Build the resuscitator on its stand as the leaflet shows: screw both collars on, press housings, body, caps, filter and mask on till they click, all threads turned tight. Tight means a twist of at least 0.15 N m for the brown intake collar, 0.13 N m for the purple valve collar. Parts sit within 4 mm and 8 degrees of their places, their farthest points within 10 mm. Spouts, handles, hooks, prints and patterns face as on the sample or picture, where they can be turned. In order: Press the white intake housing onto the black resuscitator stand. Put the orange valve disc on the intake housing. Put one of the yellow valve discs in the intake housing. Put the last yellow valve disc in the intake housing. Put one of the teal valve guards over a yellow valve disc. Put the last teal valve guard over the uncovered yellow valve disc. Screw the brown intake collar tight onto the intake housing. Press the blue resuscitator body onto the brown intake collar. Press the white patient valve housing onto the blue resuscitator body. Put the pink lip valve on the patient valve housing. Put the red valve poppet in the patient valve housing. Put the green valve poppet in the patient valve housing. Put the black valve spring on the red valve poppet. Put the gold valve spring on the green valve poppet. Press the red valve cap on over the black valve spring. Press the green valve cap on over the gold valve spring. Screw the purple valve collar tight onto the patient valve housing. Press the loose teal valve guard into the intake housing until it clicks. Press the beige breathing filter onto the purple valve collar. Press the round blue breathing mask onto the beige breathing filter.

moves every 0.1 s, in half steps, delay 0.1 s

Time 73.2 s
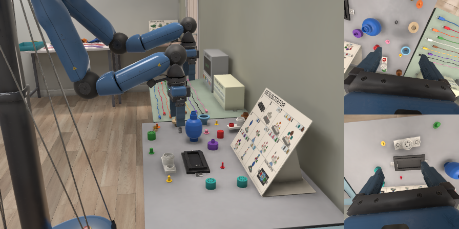C519 R501608544500600500480500598094e424573545 L516593646500600500480500598094e438552649

hold
R496510502500498500500
R492524504500494500466
R487542508500490500500
R482560512500486500500
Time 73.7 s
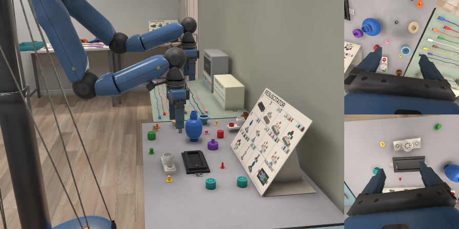C519 R500612545500600500477500597078e423573545 L516593646500600500480500598094e438551649

R475576515500482500500
R474584516500480500500
R474582516500480500500
R477574513501482498500
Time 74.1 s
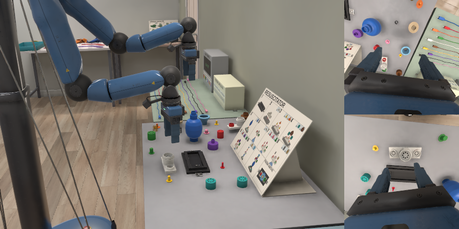C519 R495629548499600500463500593060e416575546 L516593646500600500480500598094e438551649

R483558510501488498500
R488540507500492500500
R495522504
R496508502
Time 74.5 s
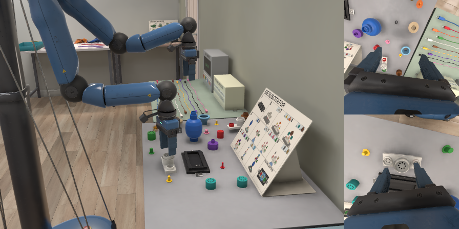C519 R491641550500600500455500589060e412576546 L516593646500600500480500598094e438551649

hold
R500500500
hold
hold
R500510500
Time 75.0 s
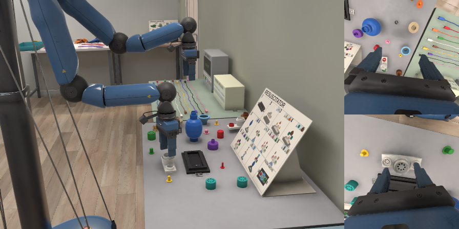C519 R491642551500600500455500589060e412576546 L516593646500600500480500598094e438551649

R501526498
R501536498
R500536500
R500526500
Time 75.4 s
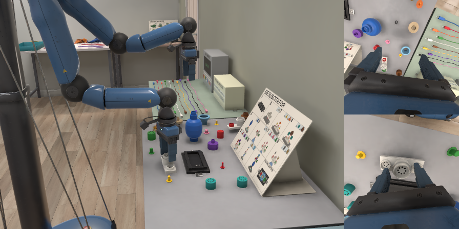C519 R491648550500600500455500589060e413576546 L516593646500600500480500598094e438551649

R500512500
hold
R500500500501498498494
hold
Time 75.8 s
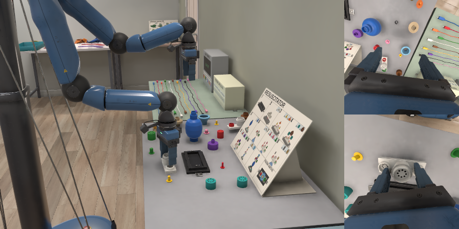C519 R491650550500600500455500589060e413576546 L516593646500600500480500598094e438551649

R500500500500500500500
hold
R499500502500500500494
hold
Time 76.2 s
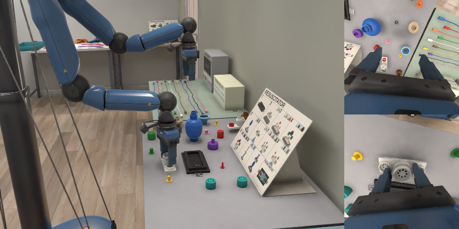C519 R492650550500600500455500589048e413576546 L516593646500600500480500598094e438551649

R500500500500500500494
hold
hold
hold
R504488501500502500494
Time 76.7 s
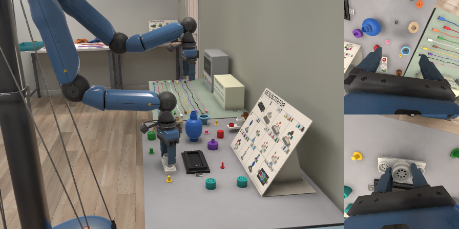C519 R491650551500600500455500589046e413576546 L516593646500600500480500598094e438551649

R515474503
R534470506500502500500
R554468510500504500500
R567460512500504500500
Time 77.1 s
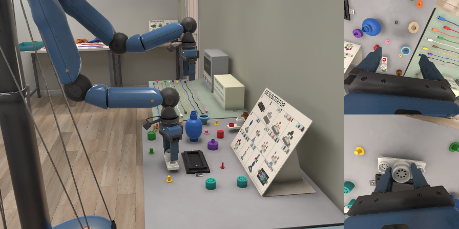C519 R495646551500600500456500590046e416575546 L516593646500600500480500598094e438551649

R571456512500506500500
R567472512500506500500
R560494512500504500500
R540508508
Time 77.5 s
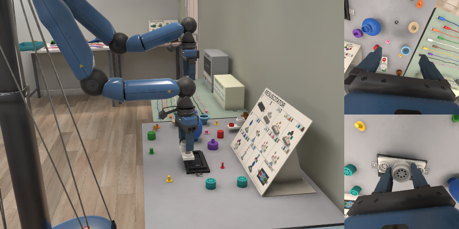C519 R510638554500600500460500592046e431570548 L516593646500600500480500598094e438551649

R522516503501502498500
R509512501
hold
hold
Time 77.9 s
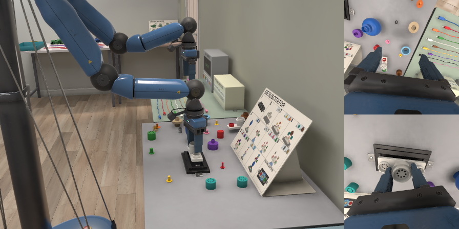C519 R517641555500600500461500592046e438567548 L516593646500600500480500598094e438551649

hold
hold
R500502500
R500506500
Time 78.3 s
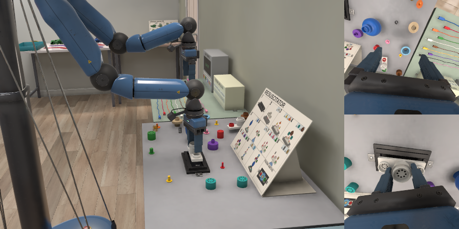C519 R517641555501600500461500592046e438567548 L516593646500600500480500598094e438551649

R500514500
R500520500
R497524501
R500524500
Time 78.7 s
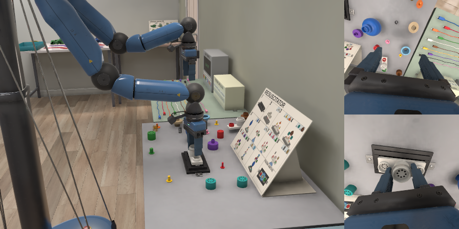C519 R517645555500600500461500592046e439566548 L516593646500600500480500598094e438551649

R500524500
R500524500
R498532499
R498540499
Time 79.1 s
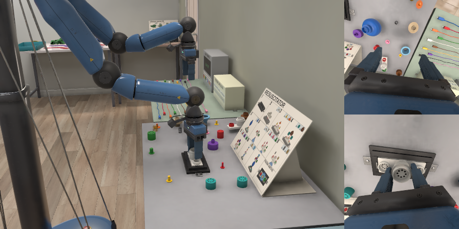C519 R517648555501600500461500592046e441565549 L515592646500600500480500598094e438551649

R498542499 L508504498
hold
hold
R498526499
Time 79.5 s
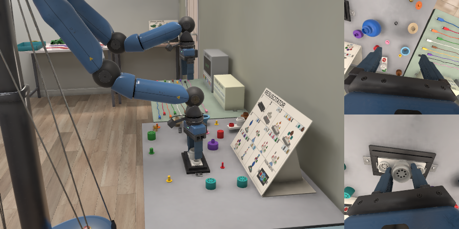C519 R517648555501600500461500592046e442565549 L514592646501600500480500598094e438551649

R508506498 L511506498
hold
hold
hold
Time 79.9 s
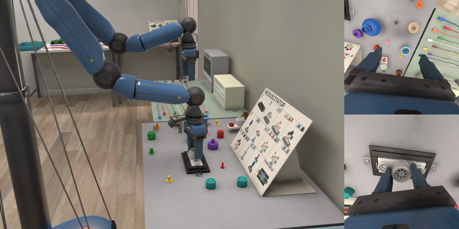C519 R517648555500600500461500592046e441566549 L515593646500600500480500598094e438552649

hold
R510508500501500498510
R510508500501500498506
hold
hold
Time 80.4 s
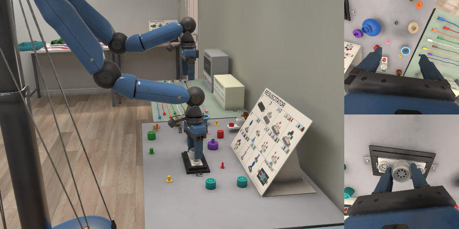C519 R517648555500600500461500592046e441565549 L515593646500600500480500598094e438552649

hold
hold
hold
hold
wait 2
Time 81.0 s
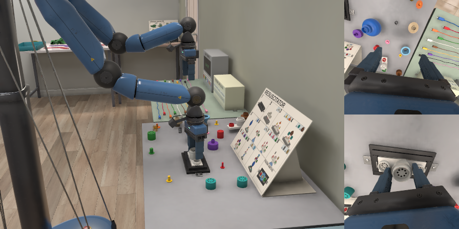C519 R517648555500600500461500592052e442565549 L515593646500600500480500598094e438552649

L506504499
L507504497
hold
hold
R506488499 L493514503
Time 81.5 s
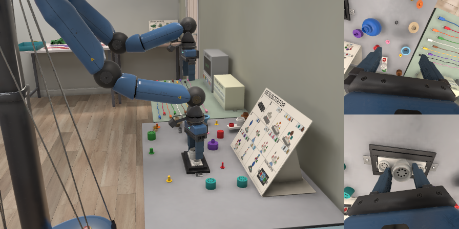C519 R517648555500600500461500592052e442565549 L516593646500600500480500598094e438551649

R501470498 L481528504
R484454492499500494500 L467542506
R462444484498500489500 L456552509500500500460
R439438476500500483500 L444562508500500500460
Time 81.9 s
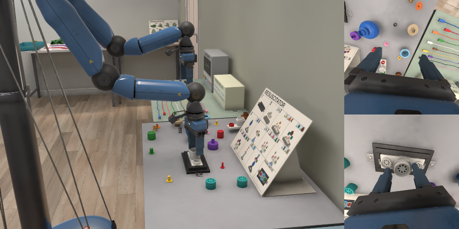C519 R517642554502600500461501592052e437568548 L512599647500600500480500598094e433556649

R426438469499500480500 L440568510500500500460
R421440466499500477500 L440576510500500500460
R423442464499500477500 L443580510500500500460
R426444467499500480500 L444582508500500500460
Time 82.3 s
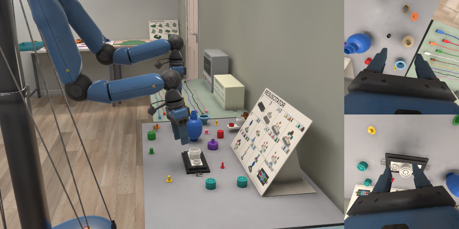C519 R502628548517598499462507592052e413576546 L499614649500600500480500598062e420565650

R431446470499500480500 L443582510500500500473
R442454475498500484500 L443580510
R455466481498500489500 L443576510
R473480489498500492500 L450570510
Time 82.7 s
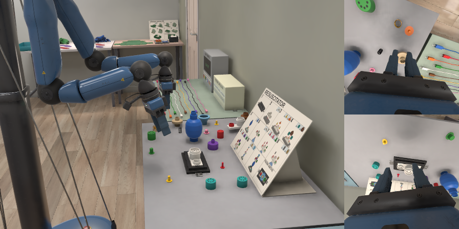C519 R488617541532595499463513592052e391577545 L487632651499600500480500598021e407571651

R492494497499500497500 L461560507
L475548505
L486536503
L496520499
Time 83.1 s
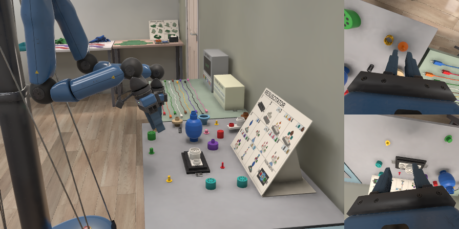C519 R484614540535594498464515592052e386577546 L477646653500600500480500598021e399574651

R498500499
hold
hold
hold
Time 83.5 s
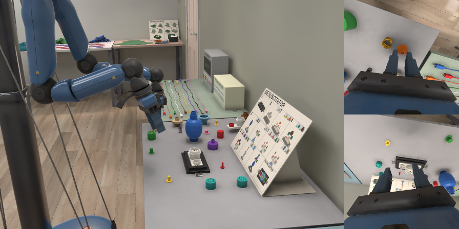C519 R484614540535594498464515592052e386577546 L477649653499600500480500598021e399574651

hold
L499498502
hold
L497498501
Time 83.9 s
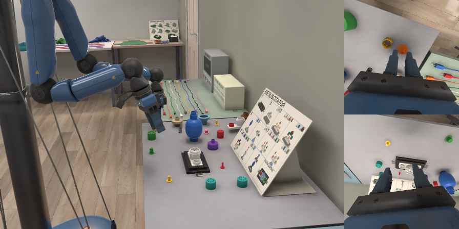C519 R484614540535594498464515592052e386577546 L477648653500600500480500598021e399574651

hold
hold
hold
L497510501
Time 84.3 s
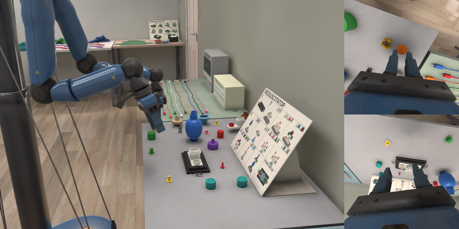C519 R484614540535594498464515592052e386577546 L477648653500600500480500598021e399574651

L496520502501500498500
L496524502
L497520501
L500512500
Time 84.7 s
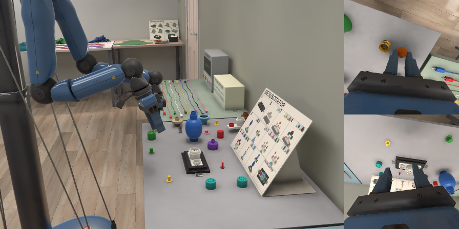C519 R484614540535594498464515592052e386577546 L476652653500600500480500598021e398574651

L500506500
hold
hold
L500500500500500500494
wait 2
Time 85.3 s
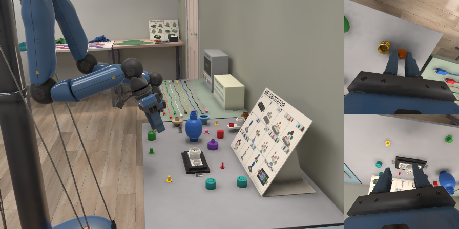C519 R484614540535594498464515592052e386577546 L476654653500600500480500598021e399574651

hold
L500498500500500500495
hold
L500500500500500500497
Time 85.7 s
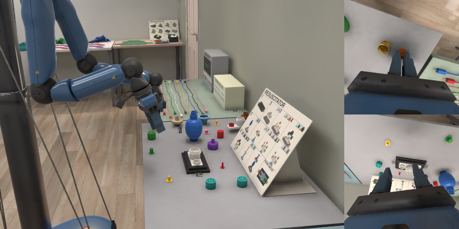C519 R484614540535594498464515592052e386577546 L476654653500600500480500598010e399574651

hold
hold
hold
L496488499500500500497
L488474499
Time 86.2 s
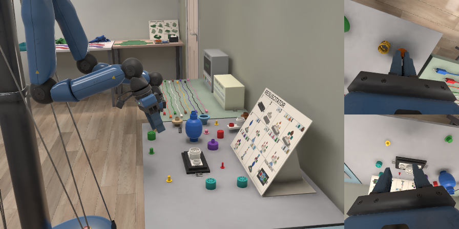C519 R484614540535594498464515592052e386577546 L476653653500600500480500598008e399574651

L471468497
L453464495
L438456495
L431450494
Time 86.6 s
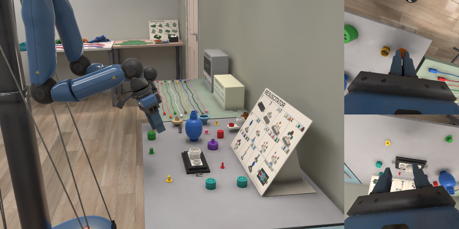C519 R484614540535594498464515592052e386577546 L468646652500600500480500598008e391576651

L434452494
L441458494
L452466496
L465474498
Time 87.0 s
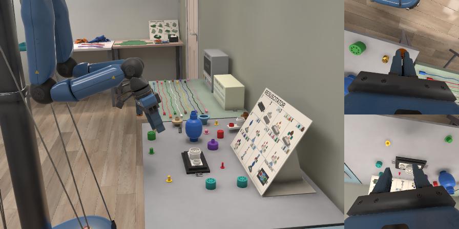C519 R484614540535594498464515592052e386577546 L454635651501600500480500598008e375577651

L481486499
hold
hold
hold
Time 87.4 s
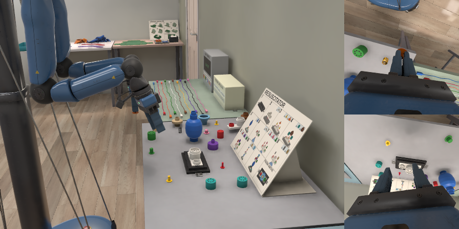C519 R484614540535594498464515592052e386577546 L451633651500600500480500598008e371577651

B501500497
B505498490
B510496480
B516494470
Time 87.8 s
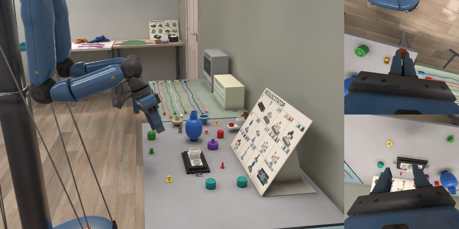C519 R484614538535594497466515593052e386577545 L453633649500600500482500598008e372577650

B521491460
B526489451
B530488444
B533487438
